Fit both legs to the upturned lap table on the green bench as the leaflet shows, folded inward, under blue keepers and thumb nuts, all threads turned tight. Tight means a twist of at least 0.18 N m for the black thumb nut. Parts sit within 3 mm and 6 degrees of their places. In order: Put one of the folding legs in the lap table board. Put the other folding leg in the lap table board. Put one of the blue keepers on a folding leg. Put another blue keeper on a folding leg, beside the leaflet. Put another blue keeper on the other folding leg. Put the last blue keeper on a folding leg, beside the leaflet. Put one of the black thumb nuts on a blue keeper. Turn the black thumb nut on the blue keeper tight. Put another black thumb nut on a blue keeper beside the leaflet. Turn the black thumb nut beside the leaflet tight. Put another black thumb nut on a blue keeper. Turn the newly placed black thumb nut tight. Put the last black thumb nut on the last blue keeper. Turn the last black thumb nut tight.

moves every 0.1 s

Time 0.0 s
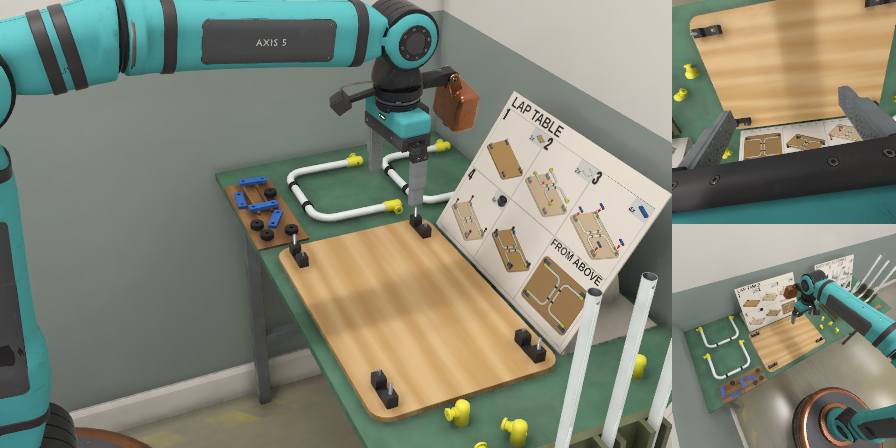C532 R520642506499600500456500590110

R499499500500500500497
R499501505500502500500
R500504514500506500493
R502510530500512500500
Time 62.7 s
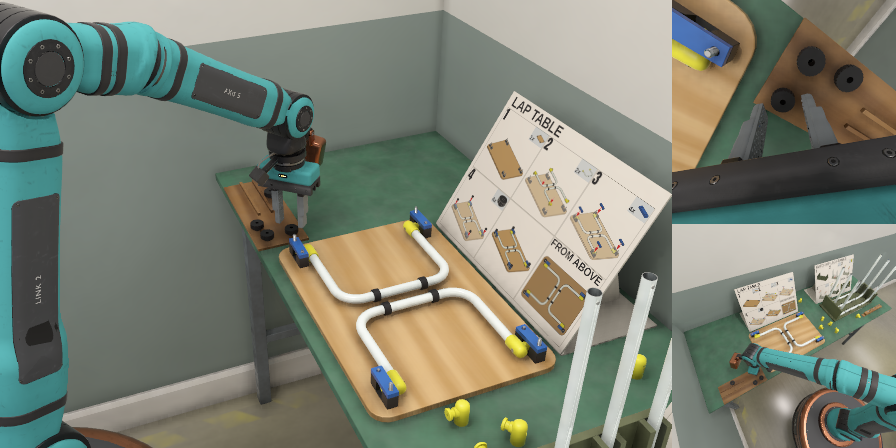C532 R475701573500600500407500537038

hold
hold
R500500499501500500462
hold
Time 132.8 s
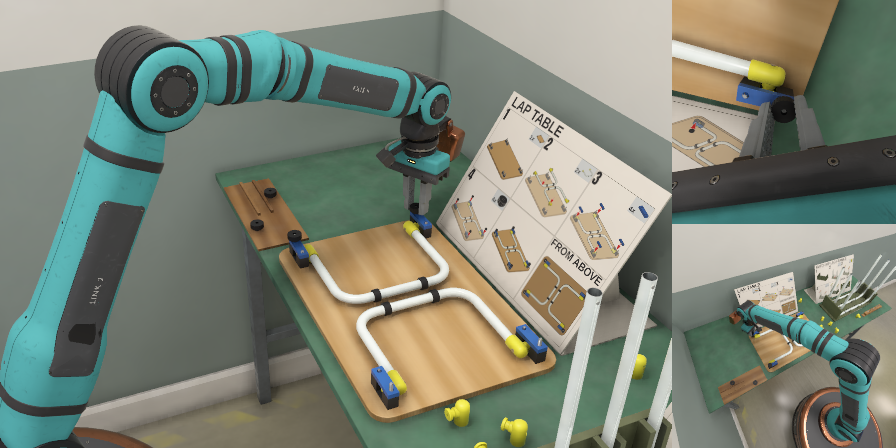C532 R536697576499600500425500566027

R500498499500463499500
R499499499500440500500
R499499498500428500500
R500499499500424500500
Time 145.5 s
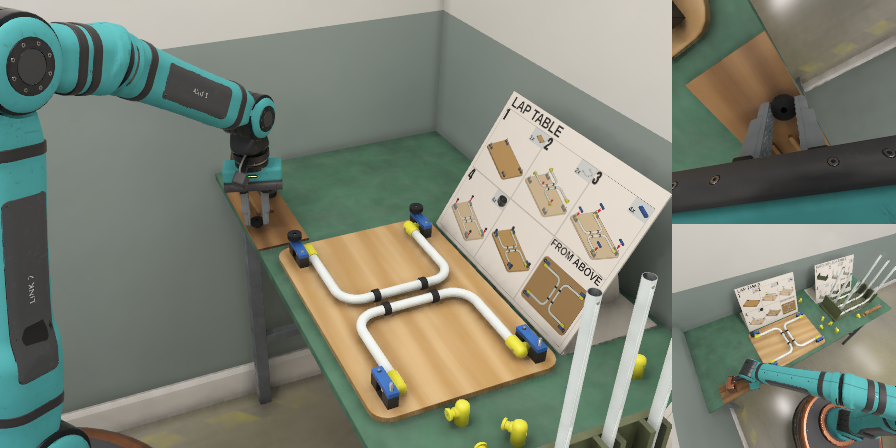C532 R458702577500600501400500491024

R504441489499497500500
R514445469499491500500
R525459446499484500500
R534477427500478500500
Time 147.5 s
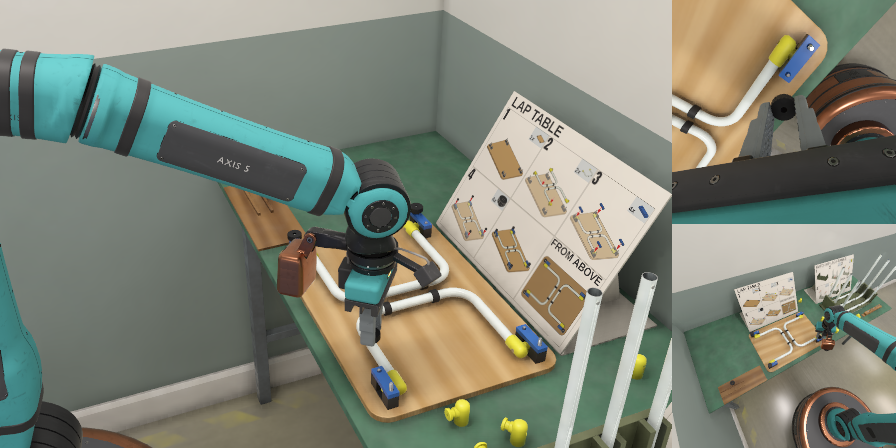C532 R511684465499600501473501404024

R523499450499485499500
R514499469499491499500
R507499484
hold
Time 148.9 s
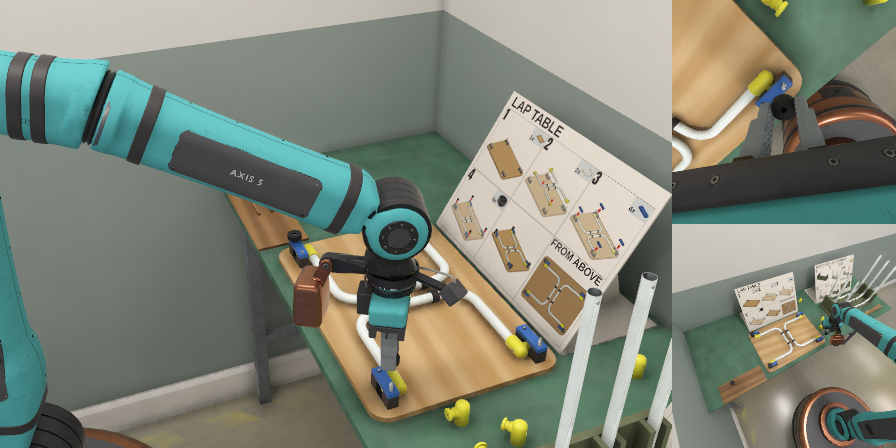C532 R516684455500600500483500402024

R501520500
R501525500
R500523500
R500517500
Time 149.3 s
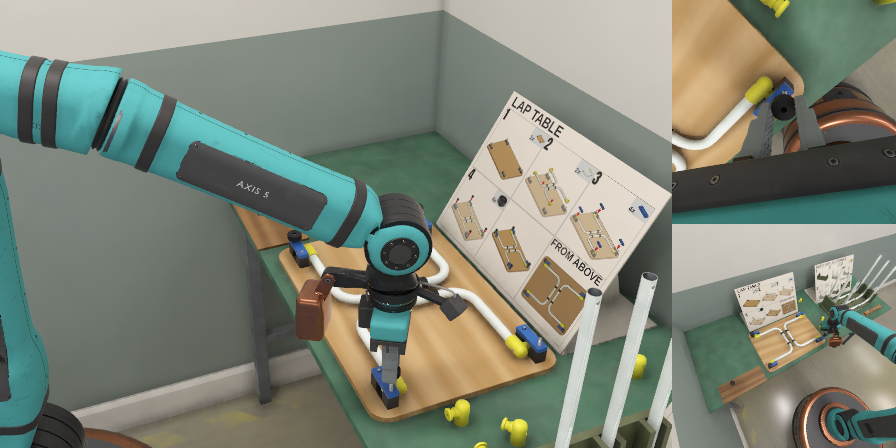C532 R517691455500600500483500402024

R499510500
hold
hold
hold
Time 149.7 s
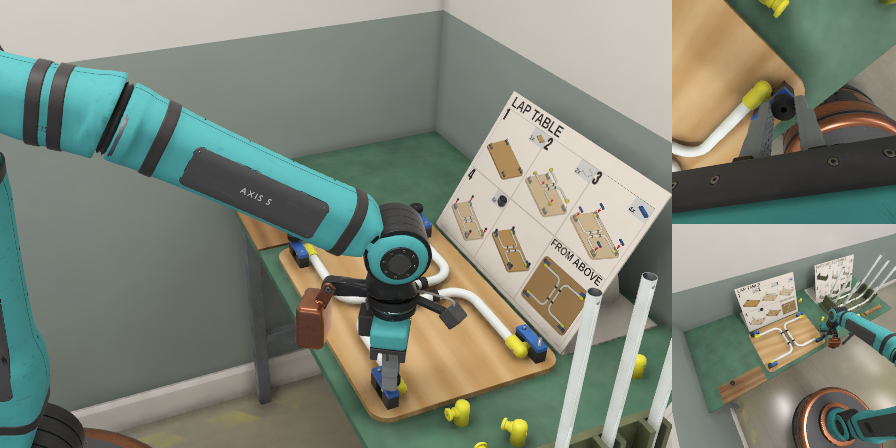C532 R517693455500600500483500402024

hold
hold
R499502500
R499505500500504500500
R499505500500523500500
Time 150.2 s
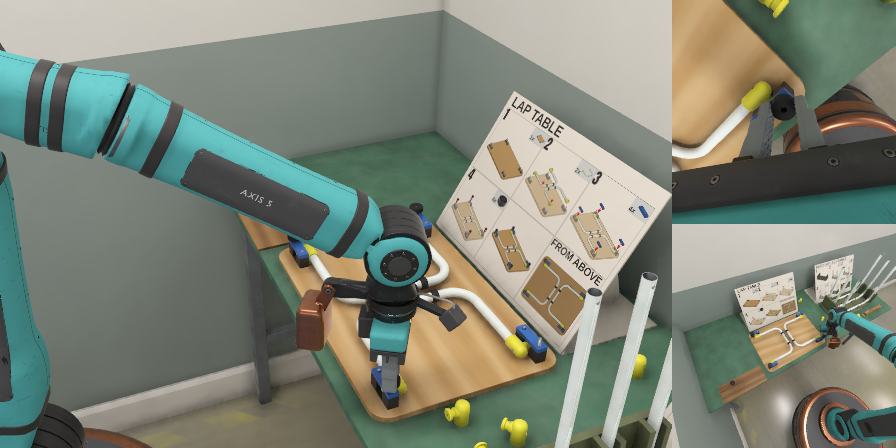C532 R517695455500600500481500402024

R499503501500546500500
R499500501500565500500
R499500501501575500500
R499500501501578499500
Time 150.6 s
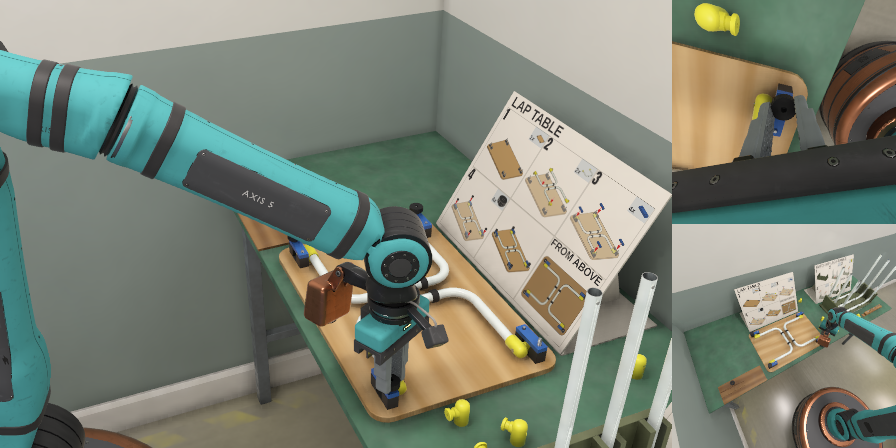C532 R517695455500600500428499431024

R499500501501580499500
R499500501501580499500
R499500501501581499500
R500500501501580499500
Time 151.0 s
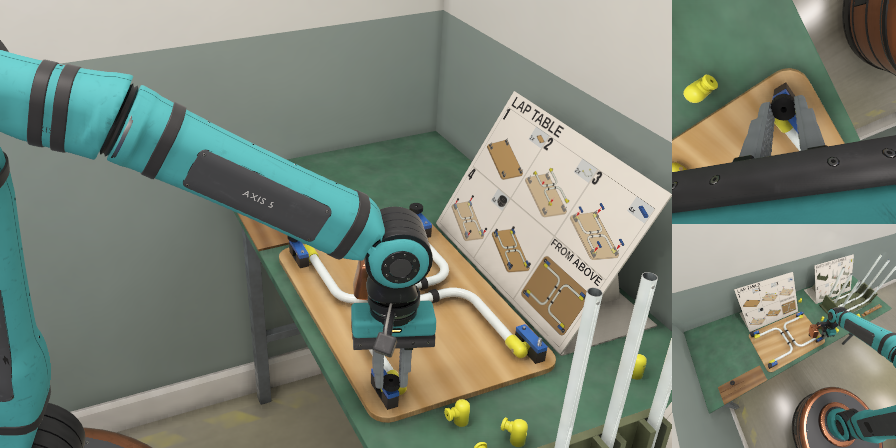C532 R517695455500600500400500506024

R500500501500581499500
R500500501500580499500
R499500501500581499500
R499500501500581499500
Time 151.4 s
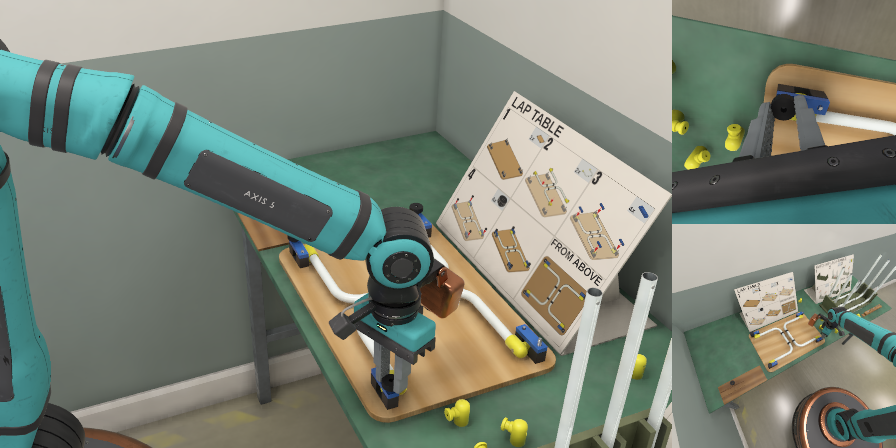C532 R517695455499600500437500578024

R499500501500581499500
R499500501500581499500
R499500501500580499500
R499500501500581499500
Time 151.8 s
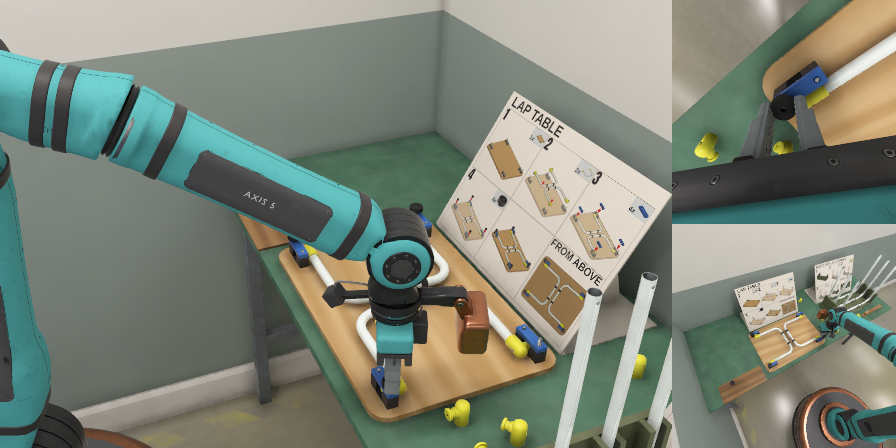C532 R517695455499600500514500599024

R499500501500581499500
R499500501500581499500
R499500501500580499500
R499500501500580499500
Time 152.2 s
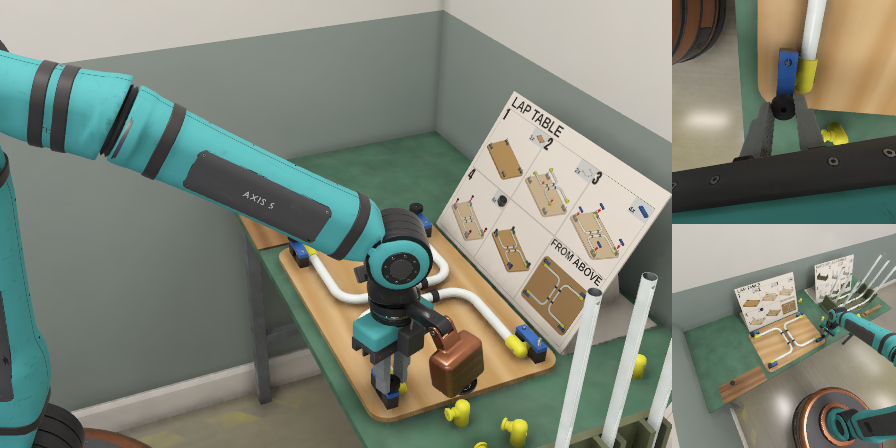C532 R517695455500600500583500556024

R499500501500581500500
R499500501501581500500
R499500501501581500500
R499500501501581499500
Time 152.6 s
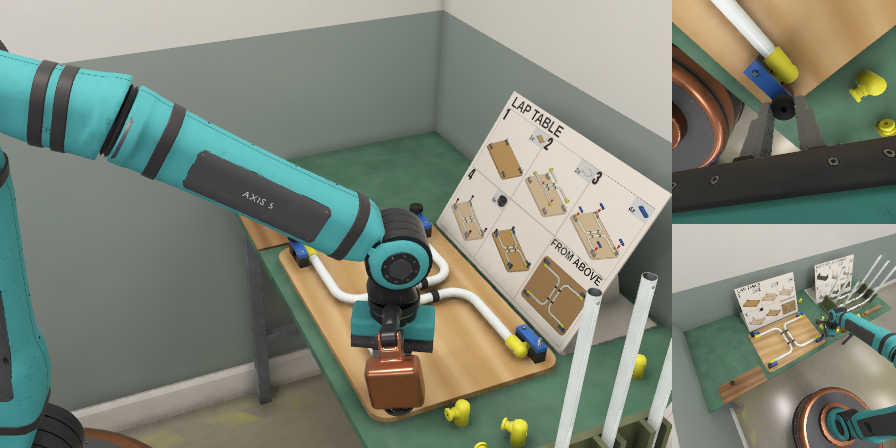C532 R517695455500600500597500477024

R499500502500581499500
R499500502500581499500
R499500502501577499500
R499500501501557499500
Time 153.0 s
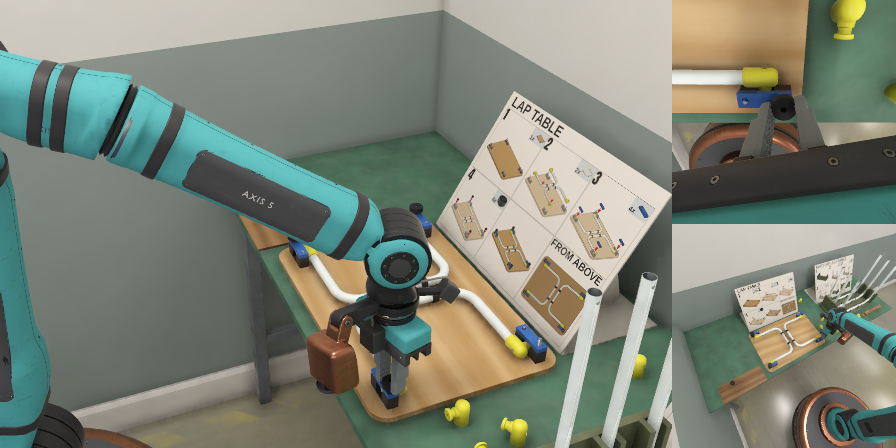C532 R517695455500600499550500413024

R500500501501535500500
hold
hold
hold
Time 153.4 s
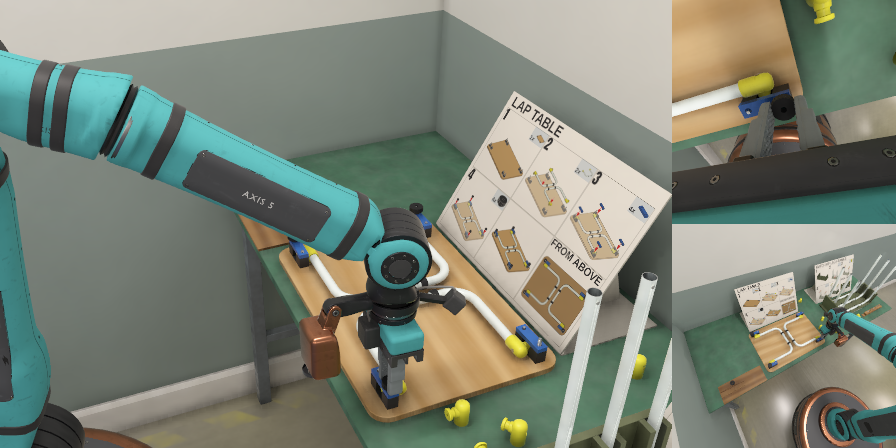C532 R517695455500600500531500405024

hold
hold
R499499500500500500500
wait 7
R499499500500497500510
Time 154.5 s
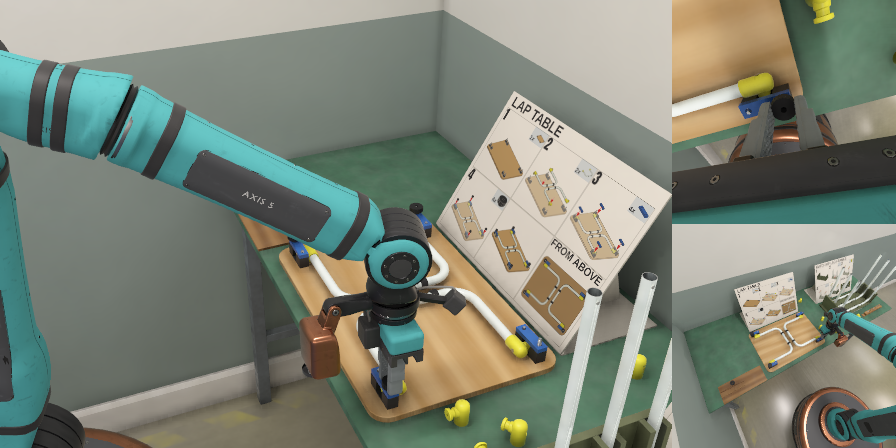C532 R517695455499600499530500405024

R499499501501480500500
R500499501501461500500
R500500501500443500500
R500500501500431499500
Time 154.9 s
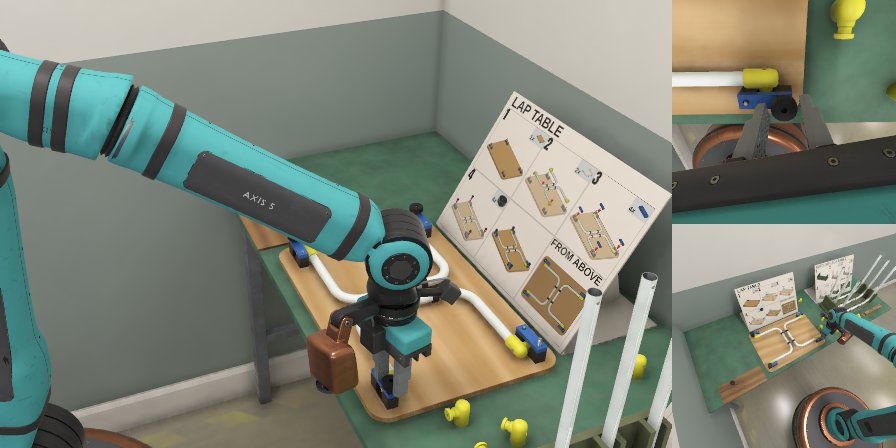C532 R517695455499600500563500423034

R499500501500424499500
R499499500500420500500
R499499500500419500500
R499499500499419500500
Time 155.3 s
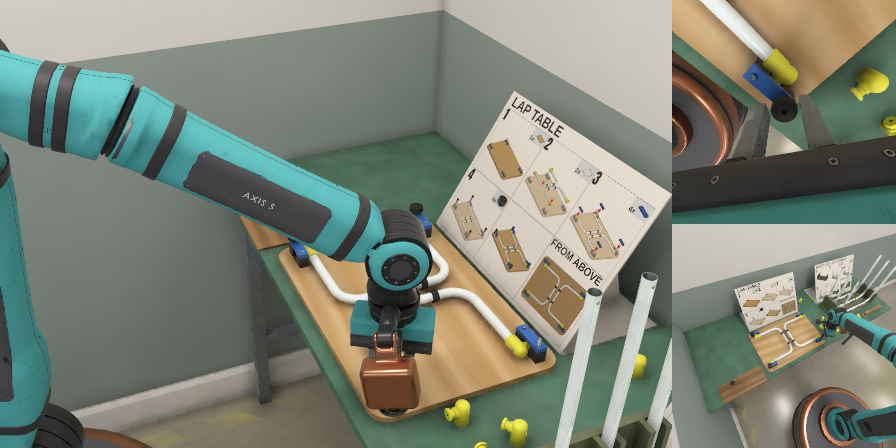C532 R517696455499600500600501492034

R499499500500419500500
R499499500500419499500
R499499500500419500500
R499499500500419499500
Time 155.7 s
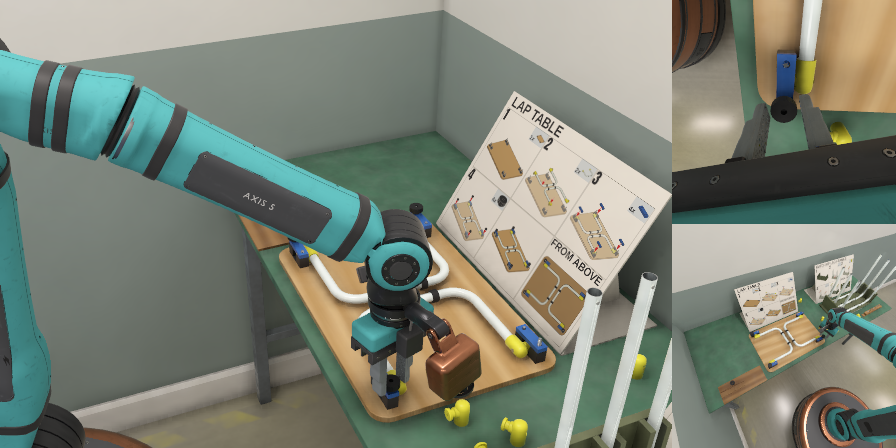C532 R517696455499600500573500569034

R499499501500419500500
R499499501500419500500
R499499500500418500500
R499499500500418500500
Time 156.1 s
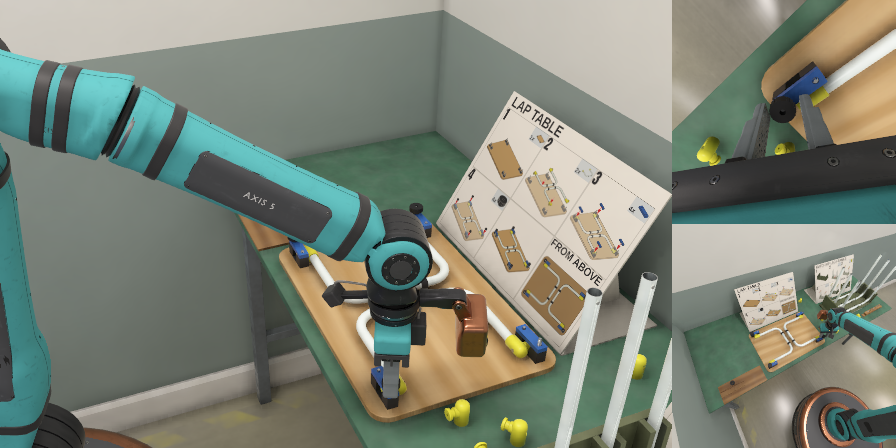C532 R517696455500600500498500600034

R499499500500418500500
R499499500500419500500
R500499500500419500500
R500499500500419500500
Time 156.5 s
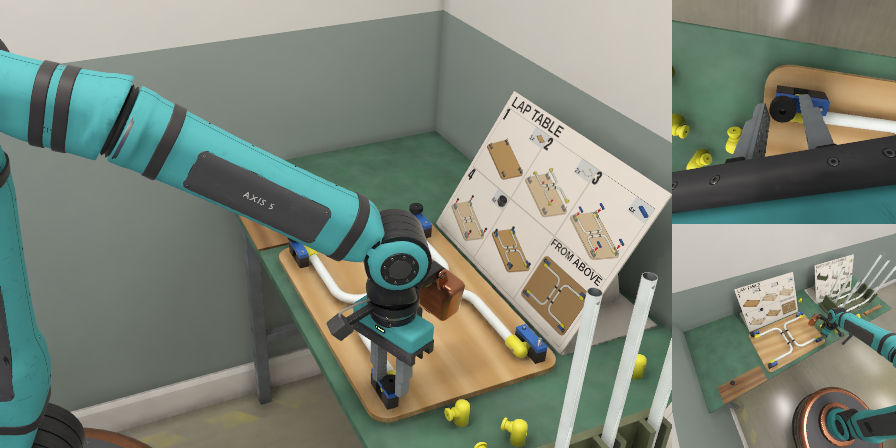C532 R517696455500600500424500565034

R500499500500419500500
R499499500500419500500
R499499500500419501500
R499499500500419501500
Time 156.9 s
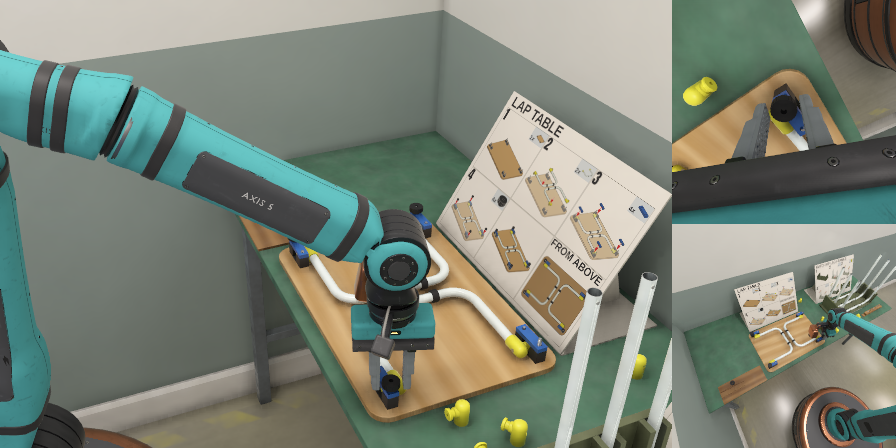C532 R517696455500600500401500487034

R499499500500419501500
R499499500500429500500
R499499501500450500500
R499499501500481500467
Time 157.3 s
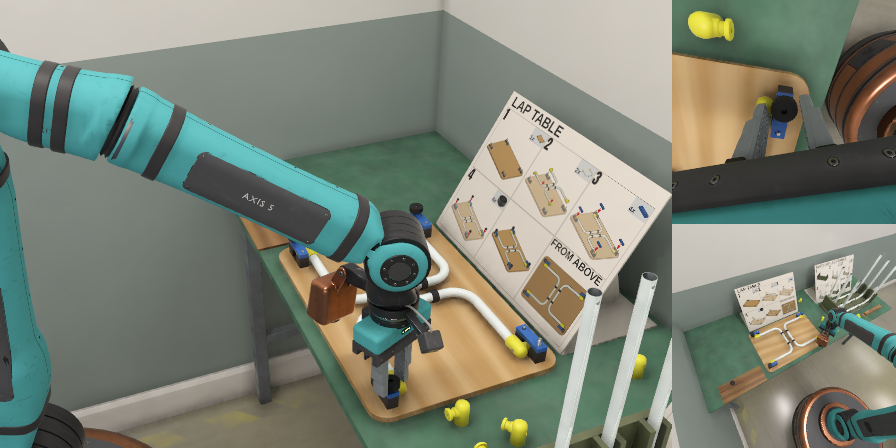C532 R517696455500600500432500427034

R499499501500518500500
R499499500500548500500
R500499500500566500500
R499499500500574500500
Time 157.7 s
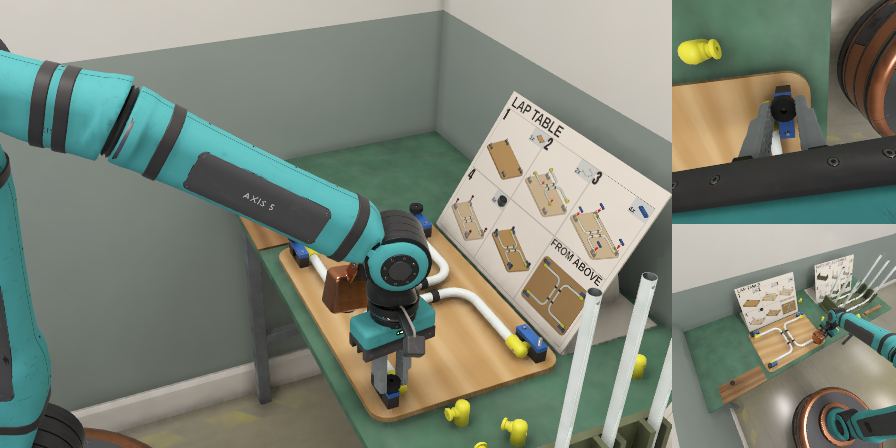C532 R517696455500600500408500462025

R499499500500577500500
R499499500500578500500
R499499500500578500500
R499499500500578500500
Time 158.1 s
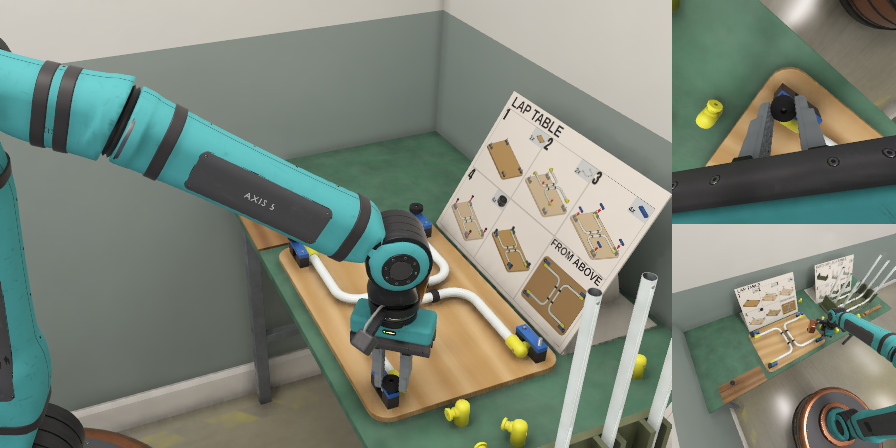C532 R517696455500600500408500539025

R498499500500578500500
R498499500500578500500
R498499500500578499500
R498499500500578499500
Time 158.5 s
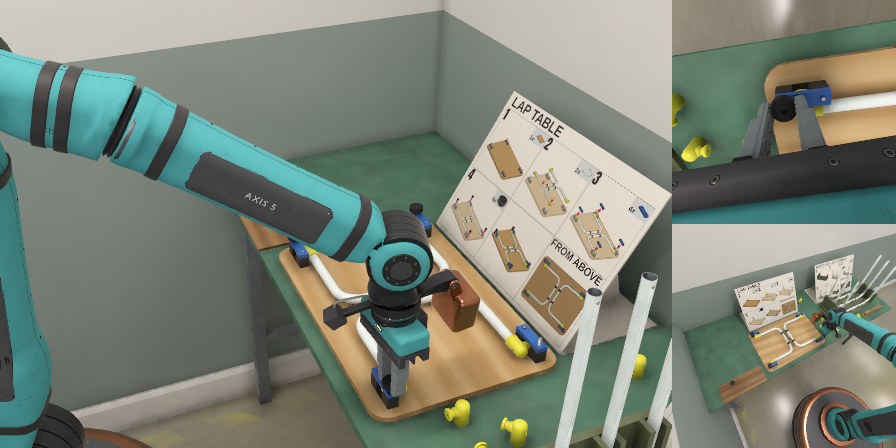C532 R517696455500600500464500593025

R498499500500578499500
R498499501500578500500
R498499501501577500500
R498499501501577500500
